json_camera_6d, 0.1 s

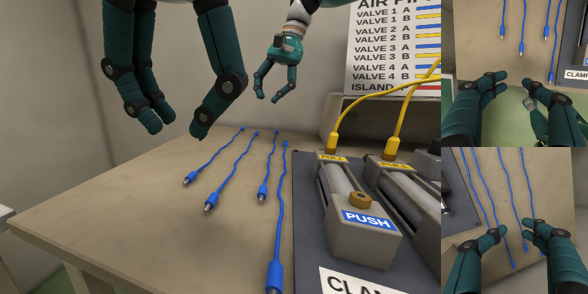R 135 -145 496, -31 90 30, -81 -41 41, 24, tips 0 -21 146, 12 20 147, -12 20 146. L -40 -27 167, -7 80 60, 93 27 -25, 24, tips 0 21 145, 12 -20 147, -12 -20 147. Base. Head -25 20. Camera 195, 0 -94 -34
{"right": {"position": [0.135, -0.145, 0.496], "rotation": [-0.496, 0.118, -0.860, -0.812, -0.414, 0.412], "gripper": 0.024, "thumb": [0.000, -0.021, 0.146], "index": [0.012, 0.020, 0.147], "middle": [-0.012, 0.020, 0.146]}, "left": {"position": [-0.040, -0.027, 0.167], "rotation": [0.364, -0.538, 0.760, 0.929, 0.270, -0.254], "gripper": 0.024, "thumb": [0.000, 0.021, 0.145], "index": [0.012, -0.020, 0.147], "middle": [-0.012, -0.020, 0.147]}, "base": [0.000, 0.000, 0.000], "head": [-0.435, 0.348]}

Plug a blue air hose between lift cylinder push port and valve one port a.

{"right": {"position": [0.168, -0.124, 0.510], "rotation": [-0.435, 0.200, -0.878, -0.881, -0.297, 0.369], "gripper": 0.024, "thumb": [0.000, -0.021, 0.146], "index": [0.012, 0.020, 0.147], "middle": [-0.012, 0.020, 0.146]}, "left": {"position": [0.006, 0.001, 0.164], "rotation": [0.357, -0.461, 0.812, 0.933, 0.208, -0.293], "gripper": 0.024, "thumb": [0.000, 0.021, 0.145], "index": [0.012, -0.020, 0.146], "middle": [-0.012, -0.020, 0.147]}, "base": [0.000, 0.000, 0.000], "head": [-0.435, 0.347]}
